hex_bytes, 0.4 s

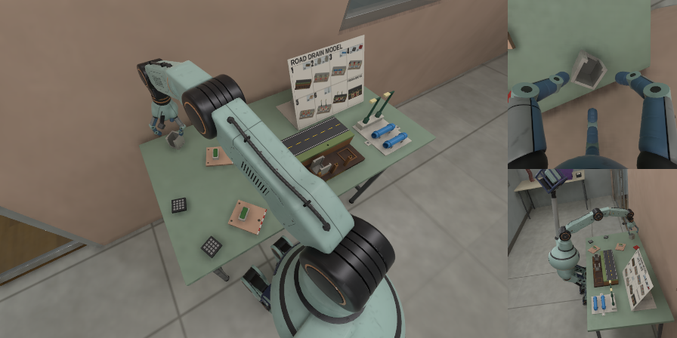R -342 611 601, -15 99 6, -90 -17 40, 78, tips 0 -47 147, 40 23 147, -41 24 146. Base. Camera 704, 0 84 55, 100 0 0

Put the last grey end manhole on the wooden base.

84E7BB9537F67EC7DF73A800800800800800800800800800800800800
